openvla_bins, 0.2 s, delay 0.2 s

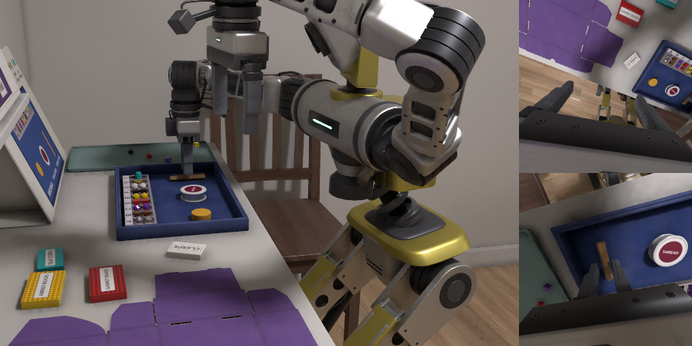R -165 -14 1312, -2 95 32, 23 32 -92, 25. L -36 -83 829, -2 94 33, -40 -31 86, 110. Base. Camera 456, 2 -94 -33

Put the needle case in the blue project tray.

128 100 116 129 128 129 186 128 128 128 128 128 128 255 128 128 128
